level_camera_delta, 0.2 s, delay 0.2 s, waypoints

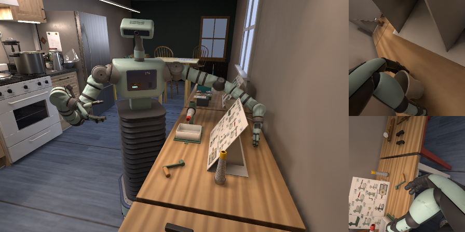R -330 324 859, 93 -1 37, 27 71 -65, 70, tips 13 -2 105, 20 81 105, 5 81 105. L 504 578 1035, 13 99 -4, 33 0 94, 69, tips 12 2 104, 20 -80 106, 6 -80 105. Base. Camera 598, 1 37 93, 100 -2 0

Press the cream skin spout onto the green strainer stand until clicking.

R500500500500500500501t500500500i501501500m500501500 L499499498500500500499i500500500m500500500 B500500500
